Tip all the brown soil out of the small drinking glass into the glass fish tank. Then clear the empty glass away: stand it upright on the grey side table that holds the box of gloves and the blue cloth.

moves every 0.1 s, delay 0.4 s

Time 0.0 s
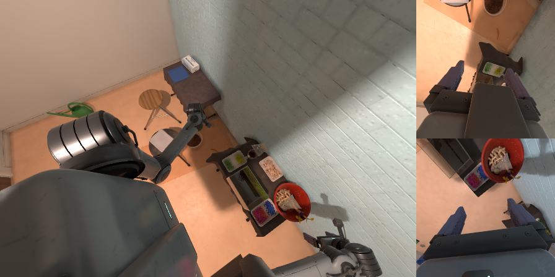C568 R629695204505600505600495505094e538643181 L487710354504600500577497564094e446650276

hold
B500500497
B500500488
B500500475
B500500463
B500501453
B500501445
B500500437
B499500431
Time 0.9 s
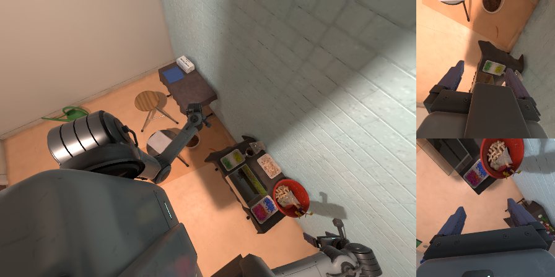C568 R629695204505600505600495505094e538643182 L487710354504600499577497564094e445650275

B499501427
B500501425
B500501425
B500500427
B500500431
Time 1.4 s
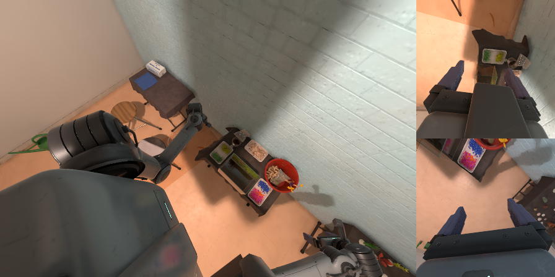C568 R629695204505600505600495505094e539643183 L487710354504600499577497564094e444650275

B500501438
B499501446
B499500455
B500500465
B500500477
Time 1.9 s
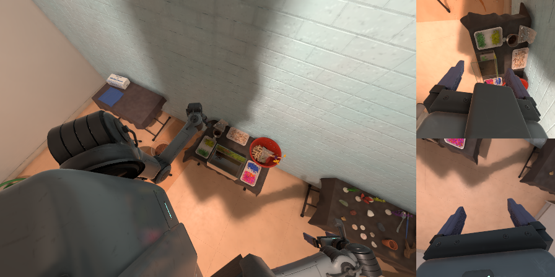C568 R629695204505600506600495505094e538643183 L487710354504600499577497564094e445650275

B500500490
hold
hold
hold
hold
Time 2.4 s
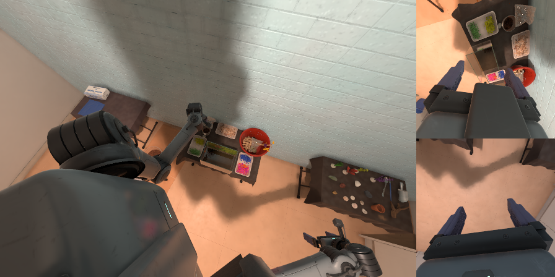C568 R629695204505600505600495505094e538643181 L487710354504600499577497564094e446650276

hold
L499501501501501500500
L496503506503504502500
L491507513507508504500
L486511521511514505500
L484514526515519506500
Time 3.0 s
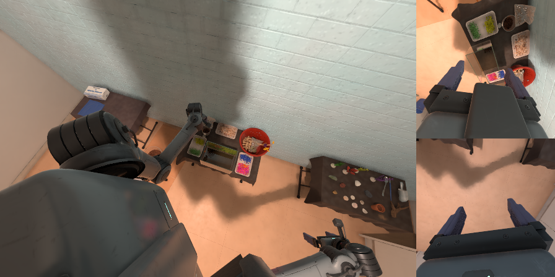C568 R629695204505600505600495505094e538643181 L486710355504600501577497563094e446650275

L484515531518524507500e481499499
L487514533519528507500e477499500
L493513531520530506500e477498499
L500512526520532504500e477498498
L505511519518532502500
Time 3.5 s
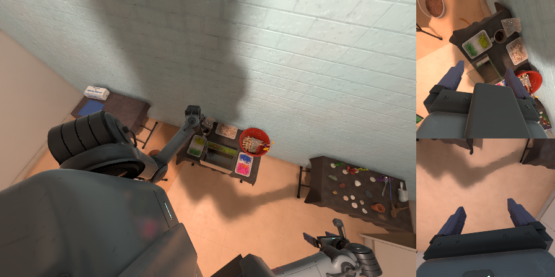C568 R629695204505600505600495505094e538643181 L479717368497596526595494531094e440650276

L508509512516531500500
L510508504514529499500
L511506498512525498500e483496498
L510505494509520497500e487496497
L508503494506515497500e490497499
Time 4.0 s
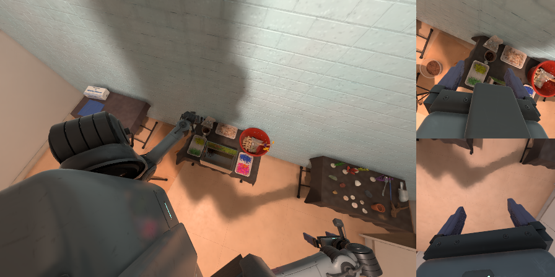C568 R629695204505600505600495505094e538643181 L481723379517583553596498472094e428648277

L504502496504509498500
L502500498502504499500
hold
hold
hold
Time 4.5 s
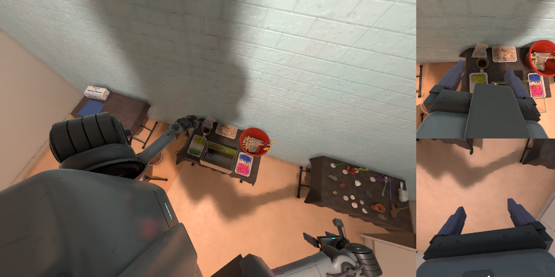C568 R628695204505600505600495505094e538643181 L484725377536575556584500445094e421647276

L500501500
R500503500 L500503500
R500507500e500506500 L500506500e500506500
R500510500e500512500 L500510500e499512500
R500513500e500516500 L500514500e499516499
R500517500e500518500 L500517500e500518500
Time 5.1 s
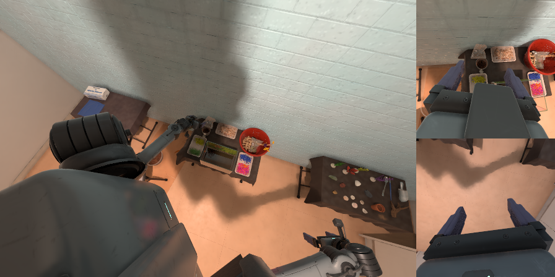C568 R629696204505600505600495505094e538642181 L485726377537574556583500445094e421646277

R500521500e500520500 L500521500e500520500
R500524500e500521500 L500524500e501521501
R500526500e500521500 L500526500e502521501
R500523500e500520500 L500523500e501521500
R500521500e500520500 L500521500e500520500
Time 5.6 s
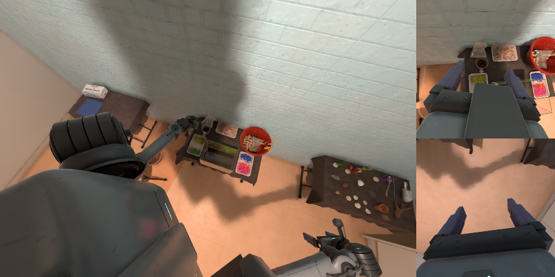C568 R629695204505600505600495505094e538643181 L485726377537574556583500445094e421647277

R500520500e500520500 L500520500e500520500
R500519500e500520500 L500519500e499520499
R500519500e500520500 L500519500e499520499
R500521500e500520500 L500521500e500520500
R500520500e500520500 L500520500e500520500
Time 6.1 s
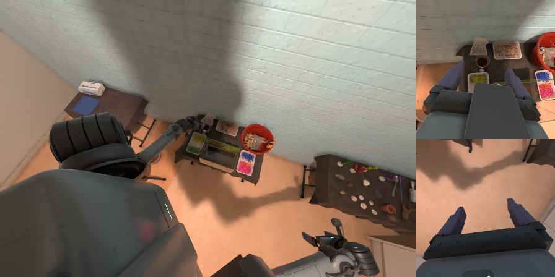C568 R629697204505600505600495505094e538641181 L485727377537574556583500445094e421646277

R500520500e500520500 L500520500e500520500
R500520500e500520500 L499520500e499520500
R500519500e500520500 L500519500e499520499
R500520500e500520500 L500520500e500520500
R500520500e500520500 L500520500e500520500
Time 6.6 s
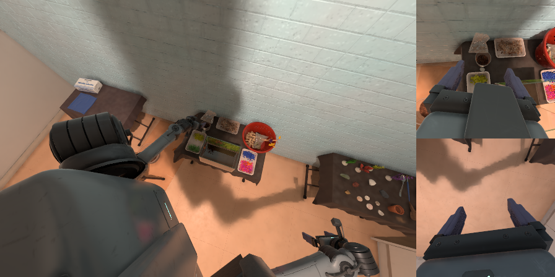C568 R629697204505600505600495505094e538641181 L485727377537574556583500445094e421646277

R500519500e500520500 L500519500e500520499
R500520500e500520500 L500520500e500520500
R500520500e500520500 L500520500e500520500
R500520500e500520500 L500520500e500520500
R500519500e500520500 L500519500e500520499
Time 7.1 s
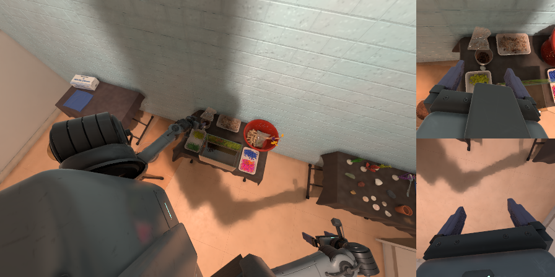C568 R629697204505600505600495505094e538641181 L485727377537574556583500445094e421646277

R500519500e500520500 L500520500e500520500
R500520500e500520500 L500520500e499520500
R500520500e500520500 L500519500e499520500
R500520500e500520500 L500520500e500520500
R500520500e500520500 L500521500e500520500
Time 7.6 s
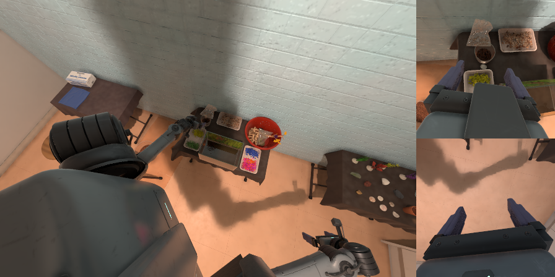C568 R629696204505600505600495505094e538641181 L484727377537574556583500445094e421646277

R500520500e500520500 L500520500e500520499
R500519500e500520500 L500519500e500520499
R500520500e500520500 L500520500e500520500
R500520500e500520500 L500520500e499520500
R500517500e500520500 L500517500e499520499
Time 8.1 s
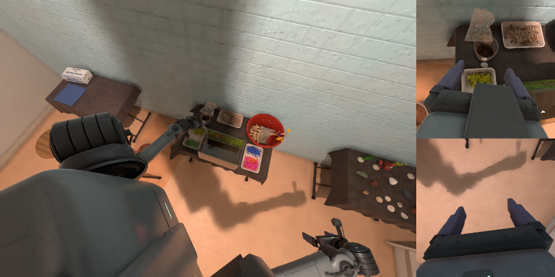C568 R629696204505600505600495505094e538641181 L484727377537574556583500445094e421646277

R500513500e500519500 L500512500e498518498
R500509500e500513500 L500509500e499513498
R500505500e500506500 L500505500e500506500
hold
hold
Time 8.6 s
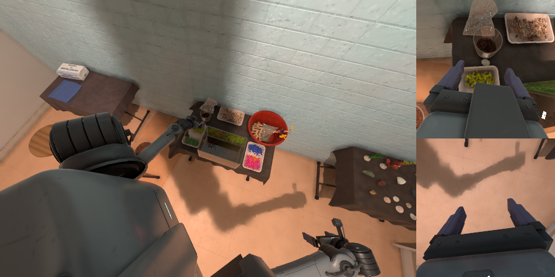C568 R629695204505600505600495505094e538642181 L485725377537574556583500445094e421646277

L500501500
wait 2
L504507507501501499500
L508514514
L513519522502501498500
L516523526503502498500
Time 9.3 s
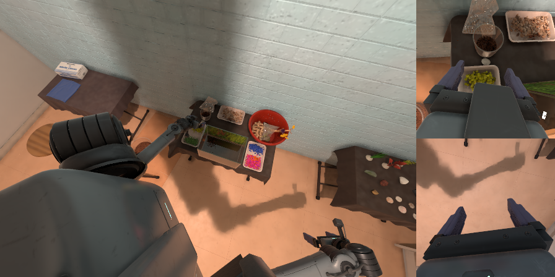C568 R629695204505600505600495505094e538643181 L484725377537574556583500445094e421646276

L515523525502502499500
L513520522501501499500
L512517518
L510514515
L508510512
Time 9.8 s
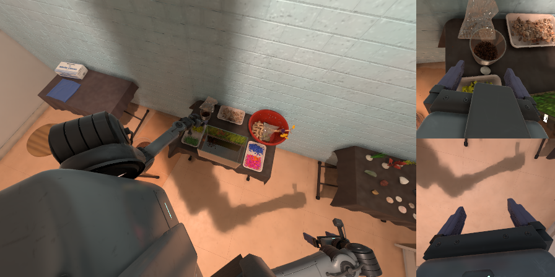C568 R629695204505600505600495505094e538643181 L491736388541571557582500442094e431648291

L506507508
L503504504
hold
hold
L500500500500500500460
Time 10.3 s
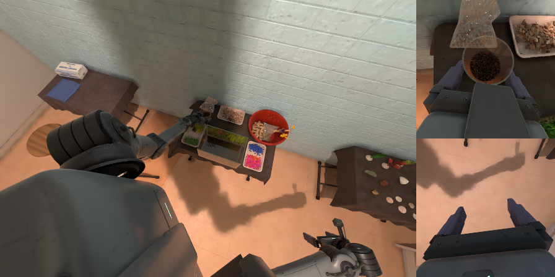C568 R629695204505600505600495505094e538643181 L497742396541571558582499442094e442645303

L500500500500500500460
L500500500500500500460
hold
L500500500500500500460
L500500500500500500490
